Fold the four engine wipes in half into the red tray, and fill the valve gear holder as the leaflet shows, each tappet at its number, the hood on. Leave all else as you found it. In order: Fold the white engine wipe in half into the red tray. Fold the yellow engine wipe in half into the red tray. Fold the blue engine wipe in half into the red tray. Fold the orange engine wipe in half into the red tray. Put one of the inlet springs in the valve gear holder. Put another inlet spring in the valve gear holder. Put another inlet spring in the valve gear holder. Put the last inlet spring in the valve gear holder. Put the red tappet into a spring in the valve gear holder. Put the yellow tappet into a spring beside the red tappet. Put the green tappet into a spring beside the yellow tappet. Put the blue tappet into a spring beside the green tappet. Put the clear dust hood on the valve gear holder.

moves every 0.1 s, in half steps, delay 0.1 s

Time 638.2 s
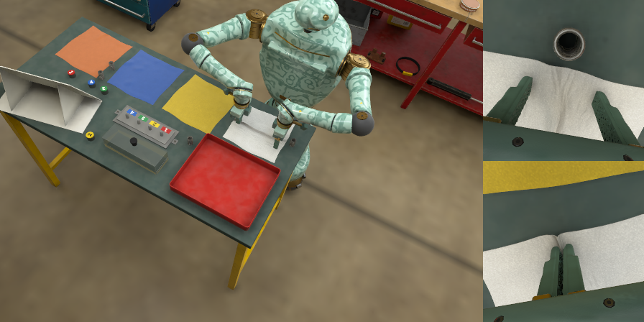C559 R527856515500600501546499589002e472787560 L572856493500600499454499411069e635781464

L502506504504500498497
hold
L502506504504500498496
hold
L502506504504500498494
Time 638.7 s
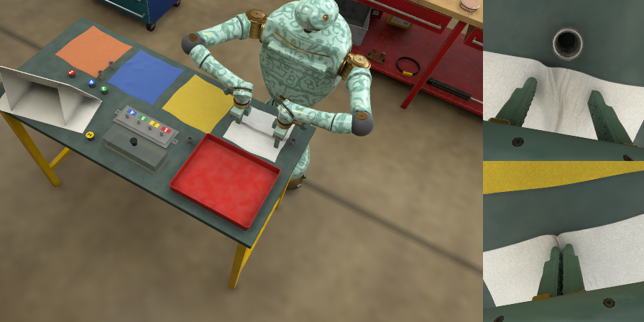C559 R527856515500600501546499589002e472787560 L572856492500600499454499411063e635781464

hold
L503506505504500498494
hold
L503506505504500498493
hold
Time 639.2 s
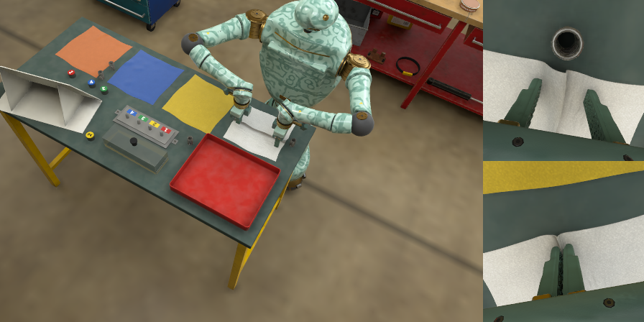C559 R527856515500600501546499589002e472787560 L571856492500600499454499411046e635781464

L503506505504500500494
hold
L504506503502500499494
hold
L502506504504500498493
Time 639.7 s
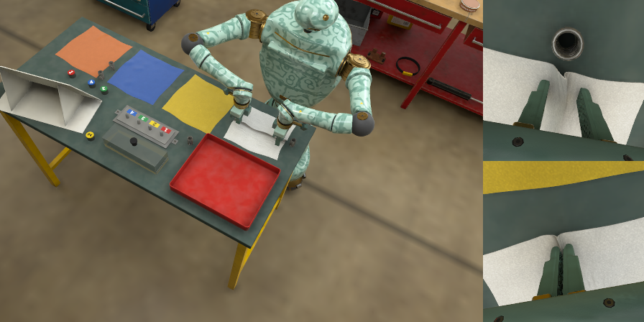C559 R527856515500600501546499589002e472787560 L572856492499600499454499411035e636782464

hold
L502506504502500499494
hold
L503506505504500498494
hold
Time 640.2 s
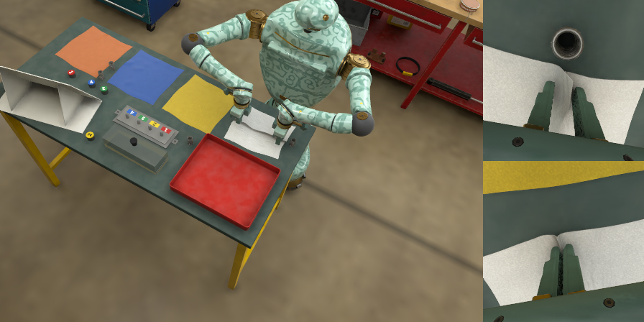C559 R527856515500600501546499589002e472787560 L572856492499600499454499411018e636782464

L504506503502500499494
hold
L502506504502500499496
hold
L501506502502500499497
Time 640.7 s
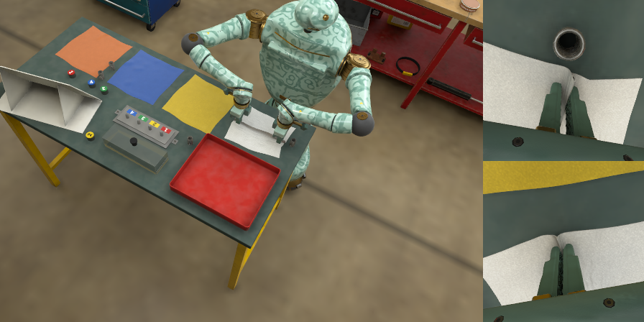C559 R527856515500600501546500589002e472787560 L572856493500600499454499411008e636782464

hold
hold
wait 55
R500498500 L502498499
R500490500 L501490497
R500478500 L499478498
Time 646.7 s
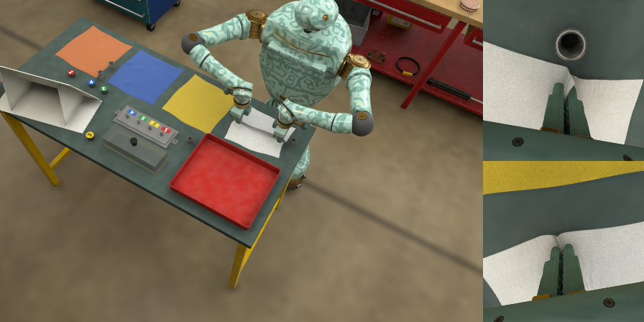C559 R527856515500600501546499589002e472787560 L572856493500600500454500411003e636781464

R500466500 L500468500
R499460503 L501462502
R500458500 L500460500
R500458500 L498460501
R501458502 L498462501
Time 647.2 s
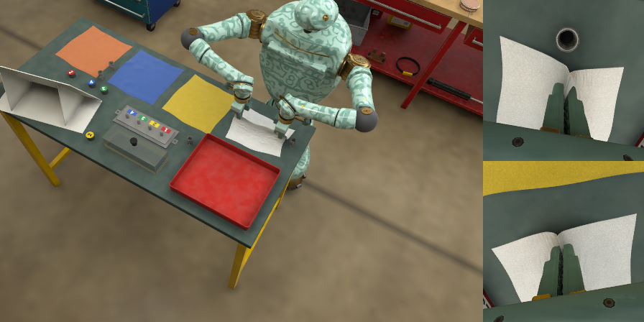C559 R527846515500600500546500589002e472781561 L572846493500600500454500411003e637776464

R501458502 L500462500
R500458500 L500460500
R500458500 L500460500
R500458500 L500460500
R500458500 L500460500503500501500
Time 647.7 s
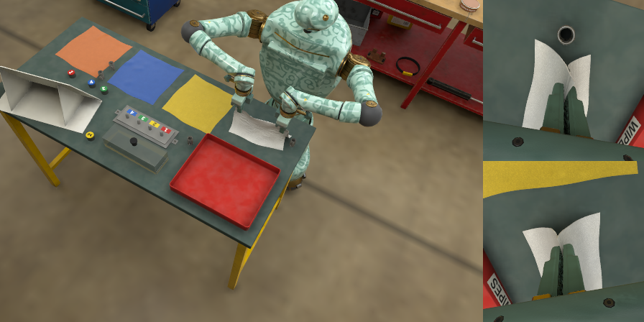C559 R527835515500600501546499589002e473773562 L572836492500600500454500411003e638768466

R500458500 L500462500
R500458500 L500462500
R501460502 L500462500
R501460502 L498462501
R500464500499500498500 L500466500
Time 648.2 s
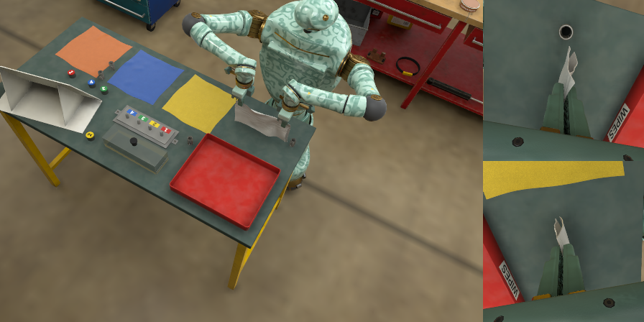C559 R527823515500600501546499589002e474766564 L572825492500600500454500411003e640762468

R500472500 L500472500
R501480502500500500500 L500482500
L500490500
hold
R500500500
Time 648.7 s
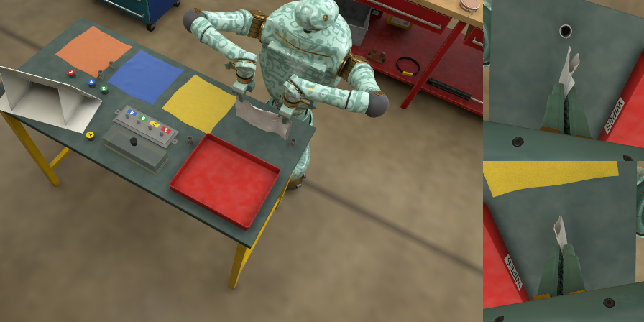C559 R527818515500600500546500589002e475762566 L572820492500600500454500411003e641758469

hold
hold
hold
hold
hold
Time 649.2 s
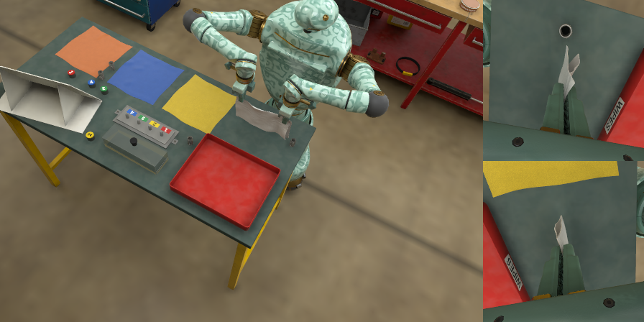C559 R527818515500600500546500589002e475762565 L572820492500600500454500411003e641758469

hold
hold
hold
hold
hold
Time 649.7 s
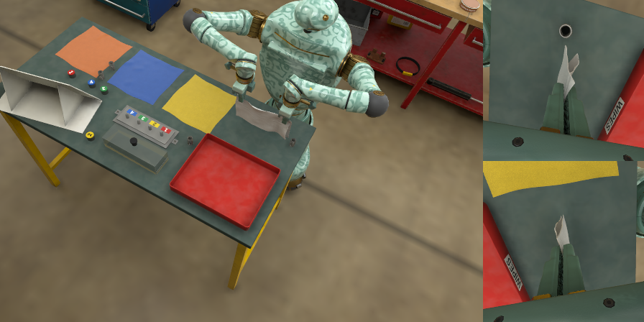C559 R527818515500600500546500589002e475762565 L572820492500600500454500411003e641758469

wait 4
R495494494498500501500 L496496493498500501500
R489490483496500502500 L490492480496500502500
R483486470495502503500 L484488468495500503500
R479482461493502504500 L478486460493502504500
R473478451490500507500 L473484449491502504500
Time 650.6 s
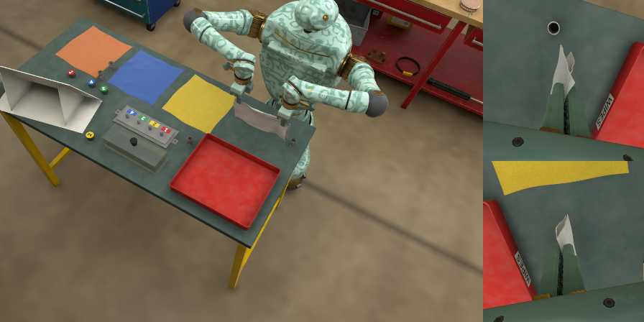C559 R524815510499600497547503588002e475761565 L569818487499600497454497411003e640758469

R470478444490500507500 L469484442489500505500
R468482440489502505500 L469488437487500506500
R468490440487502506500 L468492435487502506500
R465496439486500507500 L466496436487502506500
R465498437486500507500 L466500436486500507500
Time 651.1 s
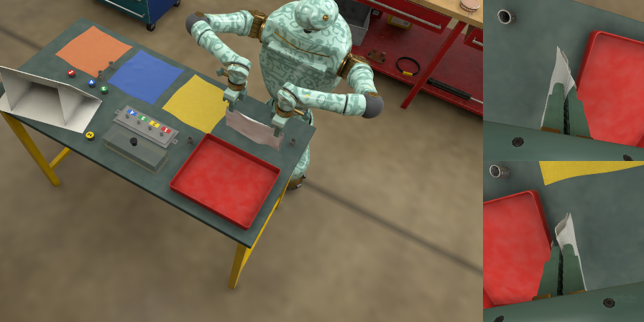C559 R515811494494599488547514587002e478762561 L560815470494599488453486413003e636760469

R465500437486500507500 L465500435486500507500
R465500435485500510500 L467502434487500509500
R465502433485500510500 L466502432487500509500
R463502434486500507500 L466502432486500507500
R463504434486500507500 L465504433484500508500
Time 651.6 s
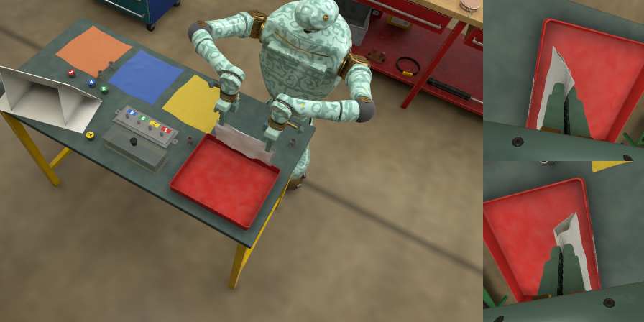C559 R506811476487596476546527585002e480767554 L550815452487596477454473415003e631765468

R462504436485500510500 L465504435484500508500
R464504435485500510500 L468506435484500508500
R464506435484500508500 L468506435484500508500
R465506437484500508500 L468506435486500507500
R464508440485500510500 L469508437486500507500
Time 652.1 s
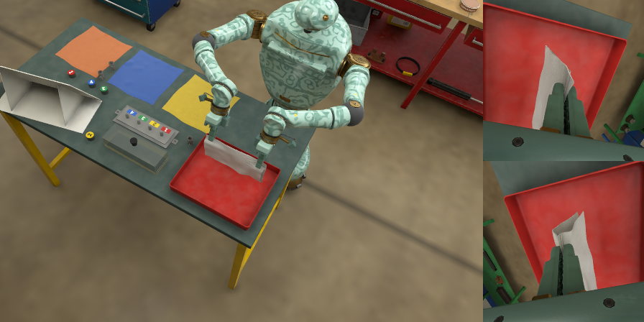C559 R496813458482592464543540581002e485773547 L540817434481592465456460420003e623772468

R464510442487500509500 L470510439486500507500
R469514446488502508500 L473514444486500507500
R472522453490502507500 L476522452489500505500
R477528462492500506500 L482528460491500504500
R480522474493500504500 L488524470493498504500
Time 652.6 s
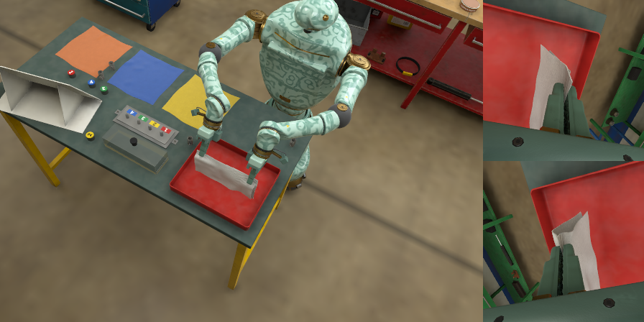C559 R488818443477587456541550576002e492779539 L532822419476587456459450424003e614779470

R488516484495500503500 L492516479
R492506493 L499508489496500500500
hold
hold
hold
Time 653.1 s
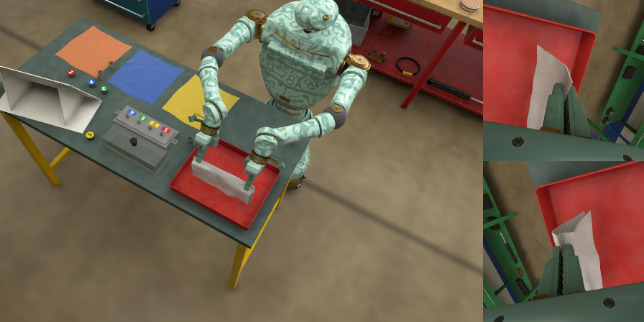C559 R486821439476585453540552575002e494782537 L530825416475585454459447425003e610782471

hold
R497504504 L503502501
R498508505 L504506503
R502512508 L506512504
R504516512 L508516507
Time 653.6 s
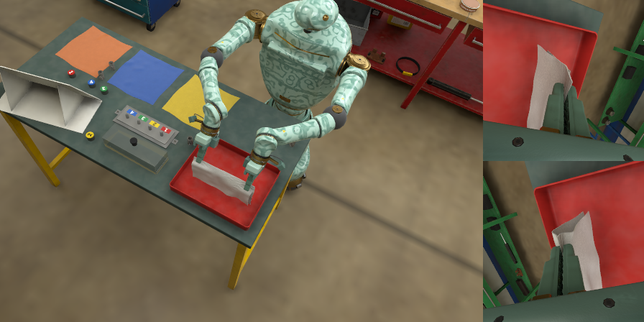C559 R486822440476585453540553575002e494783537 L530826416475585454459447425003e611782471

R505518515 L510520511e514500493
R506520517 L511520513
R507520519 L512518514
R508520521 L512518516
R510518524 L513518518
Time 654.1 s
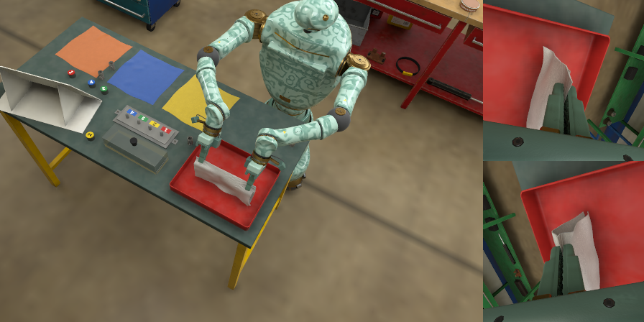C559 R488828443476585453540553575002e490785540 L532831419475585453459447426003e614783469

R511516526e480498519 L514516520
R512514528 L515514522
R512514530 L513512522
R512516528 L515514522
R511516526 L515514522
